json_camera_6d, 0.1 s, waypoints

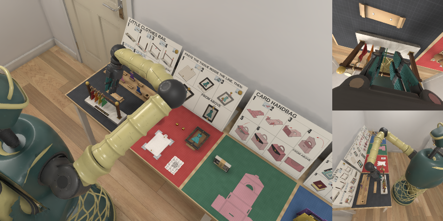R -314 -120 1491, -31 77 56, 75 56 -35, 24. Base. Camera 1310, 4 -57 -82
{"arm": {"position": [-0.314, -0.120, 1.491], "rotation": [0.585, -0.310, 0.749, 0.748, 0.563, -0.352], "gripper": 0.024}, "base": [0.000, 0.000, 0.000]}

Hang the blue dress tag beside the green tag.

{"arm": {"position": [-0.266, -0.139, 1.499], "rotation": [0.817, -0.038, 0.576, 0.395, 0.763, -0.511], "gripper": 0.024}, "base": [0.000, 0.000, 0.000]}
